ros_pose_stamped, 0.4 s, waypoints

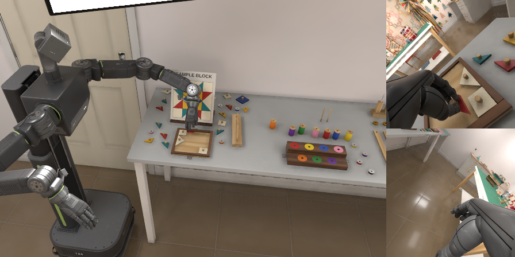R 356 -522 220, 0 0 -100, 98 -21 0, 81, tips 13 -10 103, 18 89 104, 3 90 105, -11 90 102, -24 88 86. L 607 191 58, 0 0 -100, -2 100 0, 4, tips 12 -30 105, 20 -45 105, 5 -47 106, -8 -35 49, -18 -34 45. Base. Camera 845 -1132 1200, -12 75 -65, 99 15 -1
right_pose: {position: {x: 0.3562, y: -0.5223, z: 0.2195}, orientation: {x: -0.777, y: -0.630, z: 0.000, w: 0.001}}
right_gripper: {position: 0.0806}
right_thumb: {thumb_x: 0.0126, thumb_y: -0.0104, thumb_z: 0.1033}
right_index: {index_x: 0.0177, index_y: 0.0890, index_z: 0.1043}
right_middle: {middle_x: 0.0033, middle_y: 0.0896, middle_z: 0.1053}
right_ring: {ring_x: -0.0105, ring_y: 0.0899, ring_z: 0.1022}
right_little: {little_x: -0.0237, little_y: 0.0879, little_z: 0.0857}
left_pose: {position: {x: 0.6073, y: 0.1913, z: 0.0578}, orientation: {x: 0.010, y: -1.000, z: 0.000, w: 0.001}}
left_gripper: {position: 0.0039}
left_thumb: {thumb_x: 0.0125, thumb_y: -0.0297, thumb_z: 0.1046}
left_index: {index_x: 0.0202, index_y: -0.0450, index_z: 0.1046}
left_middle: {middle_x: 0.0049, middle_y: -0.0474, middle_z: 0.1059}
left_ring: {ring_x: -0.0084, ring_y: -0.0355, ring_z: 0.0493}
left_little: {little_x: -0.0178, little_y: -0.0340, little_z: 0.0449}
base: {forward: 0.0000, left: 0.0000, turn_left: 0.000}

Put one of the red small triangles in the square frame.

right_pose: {position: {x: 0.3563, y: -0.5223, z: 0.2195}, orientation: {x: -0.777, y: -0.630, z: 0.000, w: 0.001}}
right_thumb: {thumb_x: 0.0125, thumb_y: -0.0103, thumb_z: 0.1033}
left_pose: {position: {x: 0.6068, y: 0.1916, z: 0.0375}, orientation: {x: -0.001, y: -1.000, z: -0.002, w: -0.001}}
left_gripper: {position: 0.0000}
left_thumb: {thumb_x: 0.0125, thumb_y: -0.0374, thumb_z: 0.1024}
left_index: {index_x: 0.0195, index_y: -0.0426, index_z: 0.1038}
left_middle: {middle_x: 0.0047, middle_y: -0.0430, middle_z: 0.1037}
left_ring: {ring_x: -0.0085, ring_y: -0.0356, ring_z: 0.0490}
left_little: {little_x: -0.0174, little_y: -0.0340, little_z: 0.0449}
base: {forward: 0.0000, left: 0.0001, turn_left: 0.000}
